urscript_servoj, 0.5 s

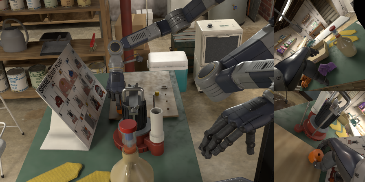R joints 38 52 -73 43 91 -67 -88, 550 -214 55, 0 0 -100, 20 98 0, 42, tips 15 17 124, 24 75 126, 6 73 125, -9 40 59, -21 40 53. L joints -3 51 79 120 0 -115 -80, 389 427 311, 26 8 -96, -96 1 -26, 96, tips 15 12 123, 21 -106 124, 4 -106 125, -13 -107 122, -28 -104 102. Torso joints 729. Base. Camera 670 916 789, -14 -85 -51, -98 19 -5
servoj([0.6639, 0.9042, -1.2663, 0.7471, 1.5842, -1.1636, -1.5311]) # right
rq_move(143) # right
set_thumb([0.015, 0.017, 0.124]) # right
set_index([0.024, 0.075, 0.126]) # right
set_middle([0.006, 0.073, 0.125]) # right
set_ring([-0.009, 0.040, 0.059]) # right
set_little([-0.021, 0.040, 0.053]) # right
servoj([-0.0548, 0.8940, 1.3767, 2.1026, 0.0013, -1.9985, -1.4040]) # left
rq_move(0) # left
set_thumb([0.015, 0.012, 0.123]) # left
set_index([0.021, -0.106, 0.124]) # left
set_middle([0.004, -0.106, 0.125]) # left
set_ring([-0.013, -0.107, 0.122]) # left
set_little([-0.028, -0.104, 0.102]) # left
set_torso([0.729])
set_base([0.000, 0.000, 0.0000])

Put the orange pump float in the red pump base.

servoj([0.7684, 1.0141, -1.2806, 1.0077, 1.5772, -1.2799, -1.3063]) # right
rq_move(183) # right
set_thumb([0.015, 0.032, 0.121]) # right
set_index([0.023, 0.066, 0.124]) # right
set_middle([0.006, 0.067, 0.124]) # right
set_ring([-0.010, 0.042, 0.056]) # right
set_little([-0.021, 0.041, 0.051]) # right
servoj([-0.0557, 0.8930, 1.3785, 2.1021, 0.0025, -1.9973, -1.4046]) # left
set_base([0.000, 0.000, 0.0005])
